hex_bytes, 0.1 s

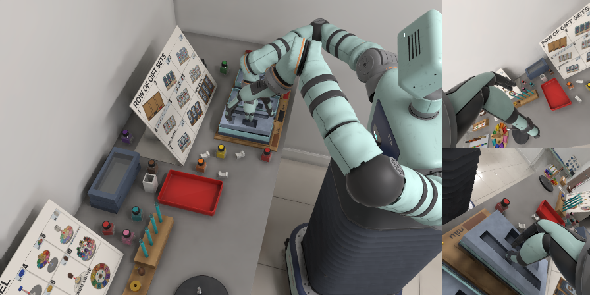R 104 1066 953, 8 98 17, -26 18 -95, 2, tips 13 29 104, 14 48 104, 6 38 53. L 67 707 644, 0 100 0, 100 0 4, 81, tips 13 10 103, 18 -89 104, 3 -90 105. Base. Camera 1142, 0 79 61, 100 0 0

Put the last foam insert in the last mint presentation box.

7FB80680F7FD7F5802FFF800800800800800800800800800800800800800800800000800800800800800800800800800800800800
